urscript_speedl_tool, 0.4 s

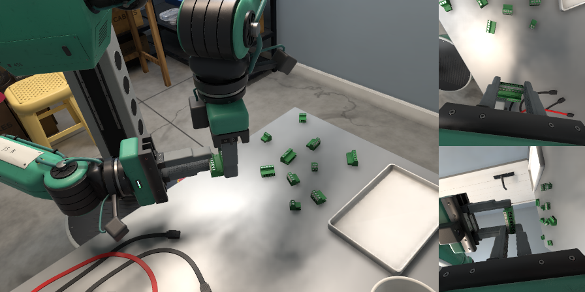R -66 359 396, 99 -1 17, 1 100 1, 14. L -29 353 385, -4 100 1, 17 1 -99, 40. Camera 473, -8 64 76, 99 12 0

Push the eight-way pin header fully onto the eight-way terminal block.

speedl(in_tool([0.002, 0.000, 0.001, 0.00, 0.00, 0.00]), a=5) # right
rq_move(254) # right
speedl(in_tool([0.000, 0.000, 0.000, 0.00, 0.00, 0.00]), a=5) # left
rq_move(184) # left
